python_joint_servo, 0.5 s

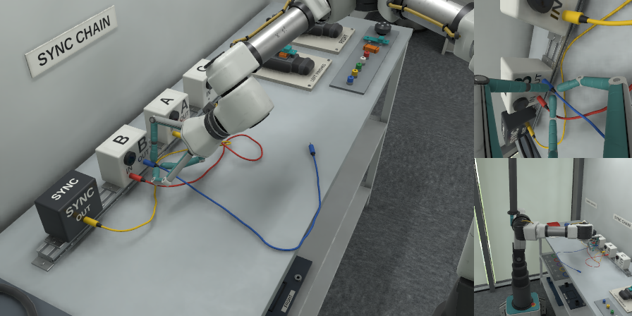R joints 100 27 -109 102 -136 52 98, 676 37 30, 68 25 -69, -73 11 -68, 17, tips 0 -15 167, 13 8 167, -13 7 167. Torso joints 317. Base. Camera 90 590 714, 42 -64 -64, -83 -55 0
arm.servo_j([1.737, 0.473, -1.900, 1.776, -2.370, 0.907, 1.704])
arm.gripper.move(0.017)
arm.move_thumb(0.000, -0.015, 0.167)
arm.move_index(0.013, 0.008, 0.167)
arm.move_middle(-0.013, 0.007, 0.167)
torso.move(0.317)
base.move(0.000, 0.000, 0.000)

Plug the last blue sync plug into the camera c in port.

arm.servo_j([1.829, 0.496, -1.875, 1.965, -2.280, 1.217, 1.903])
arm.gripper.move(0.021)
arm.move_thumb(0.000, -0.018, 0.167)
arm.move_index(0.015, 0.009, 0.167)
arm.move_middle(-0.015, 0.009, 0.167)
